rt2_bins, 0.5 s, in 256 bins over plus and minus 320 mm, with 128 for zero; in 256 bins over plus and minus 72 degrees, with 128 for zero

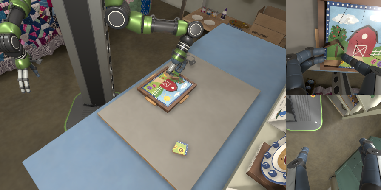R 237 -196 834, 24 4 -97, 96 12 24, 126, tips 0 -75 146, 12 74 147, -12 74 147. L 135 522 857, 0 0 -100, 75 -66 0, 38, tips 0 27 129, 12 -27 131, -12 -28 131. Base. Camera 848 351 1496, -65 1 -76, -4 100 5

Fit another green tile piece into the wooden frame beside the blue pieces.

0 128 128 128 128 128 128 0 128 128 128 128 128 128 128 128 128 128 128 126 128 128 128 209 128 128 128 128 128 128 128 128 128 128 128 128
